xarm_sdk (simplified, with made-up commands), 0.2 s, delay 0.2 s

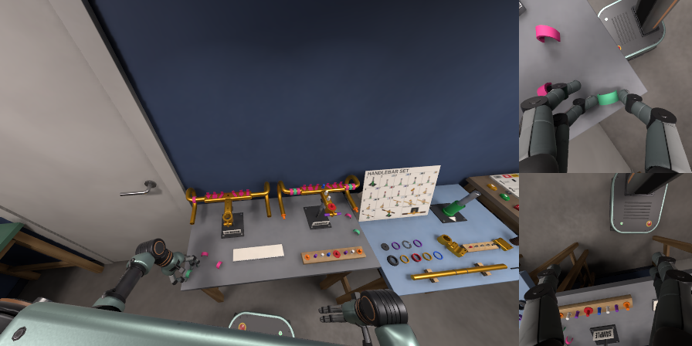R 203 -270 944, -2 2 -100, -6 100 2, 126, tips 0 -75 146, 12 74 147, -12 74 147. L 294 343 826, -6 -34 -94, -90 42 -9, 41, tips 0 27 146, 12 -43 147, -12 -19 147. Base. Head 6 47. Camera 130 9 1693, 68 7 -73, 11 -99 0
right.set_servo_cartesian([203.0, -269.8, 944.0, 178.8, -0.9, -176.4])
right.set_gripper_position(850)
right.move_thumb(0.0, -74.9, 145.6)
right.move_index(11.5, 73.7, 146.7)
right.move_middle(-11.5, 73.7, 146.7)
left.set_servo_cartesian([294.0, 342.5, 826.4, -174.3, -19.2, -116.9])
left.set_gripper_position(273)
left.move_thumb(0.0, 27.1, 146.2)
left.move_index(11.5, -42.6, 146.9)
left.move_middle(-11.5, -18.5, 146.9)
base.move(0.0, 0.0, 0.0)
head.move(6.2, 47.1)

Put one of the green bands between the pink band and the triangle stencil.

right.set_servo_cartesian([202.9, -269.7, 944.1, 178.8, -0.8, -176.4])
right.move_index(11.5, 73.6, 146.8)
right.move_middle(-11.5, 73.6, 146.8)
left.set_servo_cartesian([344.7, 345.4, 911.3, -173.5, -19.2, -112.9])
left.set_gripper_position(237)
left.move_thumb(0.0, 23.4, 147.2)
left.move_index(11.5, -42.1, 146.9)
left.move_middle(-11.5, -15.9, 145.8)
